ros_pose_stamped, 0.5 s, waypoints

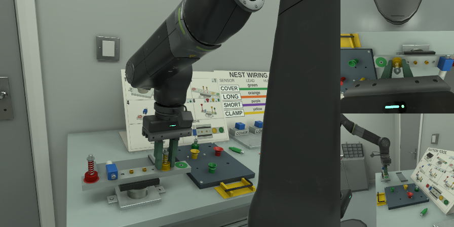R 482 -1 83, 0 0 -100, -10 100 0, 25. Base. Camera 18 194 364, 88 -38 -29, -37 -92 7
pose: {position: {x: 0.4822, y: -0.0015, z: 0.0830}, orientation: {x: 0.050, y: -0.999, z: 0.000, w: 0.001}}
gripper: {position: 0.0252}
base: {forward: 0.0000, left: 0.0000, turn_left: 0.000}

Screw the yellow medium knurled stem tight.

pose: {position: {x: 0.4830, y: -0.0010, z: 0.0834}, orientation: {x: -0.474, y: -0.880, z: 0.000, w: 0.001}}
gripper: {position: 0.0003}
base: {forward: 0.0001, left: -0.0001, turn_left: 0.000}
